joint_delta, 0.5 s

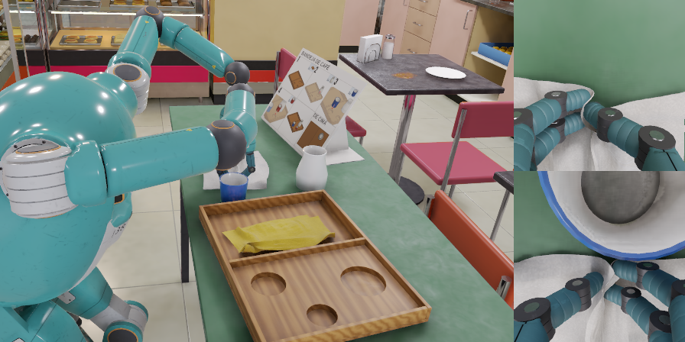R joints 125 -4 -76 63 90 -88 -99, 369 255 818, 0 1 -100, -98 -21 0, 2, tips 0 -5 145, 12 20 145, -12 9 147. L joints 105 122 -93 127 -83 69 35, 346 446 817, 0 0 -100, 99 14 0, 0, tips 0 -5 142, 12 -16 145, -12 -18 146. Torso joints 361. Base. Camera 436 -910 1466, -1 88 -47, 100 4 6

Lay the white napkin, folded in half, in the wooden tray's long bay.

R504501503500501496503498t500515492i500492498m500484493 L503504507502505508499500t500491494i500508497m500512496 B500500500
